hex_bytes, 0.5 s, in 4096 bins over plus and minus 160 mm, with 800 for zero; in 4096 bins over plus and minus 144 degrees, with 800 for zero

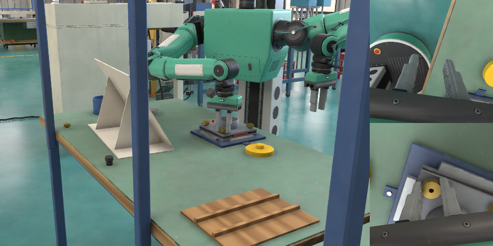R 138 429 1410, 0 100 0, -90 0 44, 24. L 453 344 1386, -1 100 2, -79 0 -61, 35. Base. Camera 1262, 0 28 96, 100 -1 0

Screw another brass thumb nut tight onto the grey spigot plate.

8018018037FF7FAB80FFF800800800800800800AE2800800800
